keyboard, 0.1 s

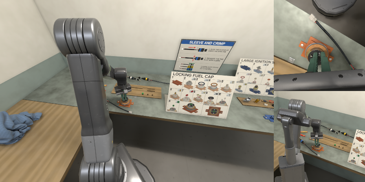R -98 574 554, 0 100 0, -91 0 -42, 8. Camera 643, 0 67 75, 100 0 0

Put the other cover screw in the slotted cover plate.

> f2 x8
